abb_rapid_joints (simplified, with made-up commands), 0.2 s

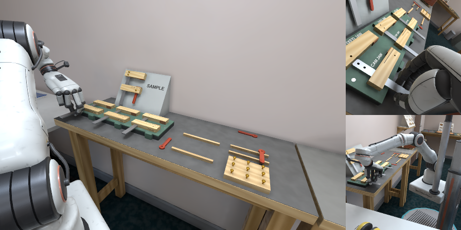R joints -77 41 63 -74 137 93, 286 531 36, 2 -3 -100, 36 -93 3, 13, tips 22 49 176, 34 84 178, 9 84 178, -14 61 79, -31 60 72. Torso joints 388. Base. Camera 95 -330 392, 65 63 -42, 72 -69 6
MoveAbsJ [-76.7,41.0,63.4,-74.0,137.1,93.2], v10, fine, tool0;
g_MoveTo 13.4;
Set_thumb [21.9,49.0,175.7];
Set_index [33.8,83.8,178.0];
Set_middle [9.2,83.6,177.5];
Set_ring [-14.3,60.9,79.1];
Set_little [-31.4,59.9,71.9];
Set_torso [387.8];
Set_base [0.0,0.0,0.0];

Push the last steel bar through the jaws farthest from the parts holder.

MoveAbsJ [-76.6,41.4,63.0,-74.1,137.0,93.1], v20, fine, tool0;
g_MoveTo 0.3;
Set_thumb [25.8,84.7,160.1];
Set_index [30.3,64.6,170.8];
Set_middle [7.8,65.6,168.5];
Set_ring [-14.5,61.2,78.6];
Set_little [-30.9,59.9,71.9];
